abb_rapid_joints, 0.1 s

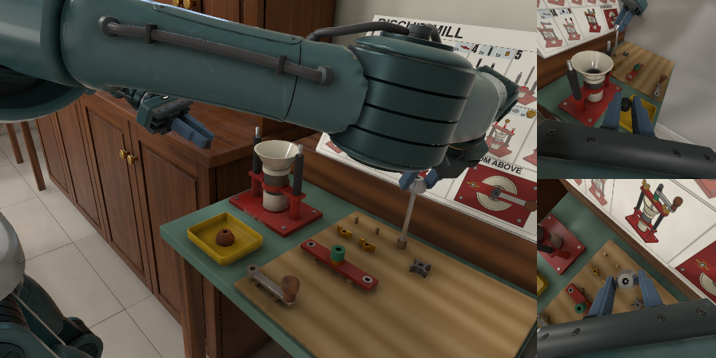R joints 73 60 -82 67 -72 61 -53, 575 -395 153, 30 38 -87, 78 -62 0, 36. L joints 47 42 -76 121 -130 26 6, 386 -39 179, 28 -86 -42, -95 -32 1, 17. Torso joints 459. Base. Camera -46 -604 466, 66 59 -47, 68 -73 3
T_ROB_R: MoveAbsJ [73.3,60.0,-82.4,66.5,-71.6,60.9,-52.8], vmax, fine, tool0;
T_ROB_R: g_MoveTo 36.1;
T_ROB_L: MoveAbsJ [46.9,42.4,-76.4,120.9,-130.1,26.5,6.0], vmax, fine, tool0;
T_ROB_L: g_MoveTo 16.9;
Set_torso [458.8];
Set_base [0.0,0.0,0.0];

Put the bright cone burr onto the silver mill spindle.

T_ROB_R: MoveAbsJ [72.4,59.6,-82.4,66.0,-71.5,60.2,-53.4], vmax, fine, tool0;
T_ROB_R: g_MoveTo 26.2;
T_ROB_L: g_MoveTo 0.3;
Set_base [0.1,0.0,0.0];
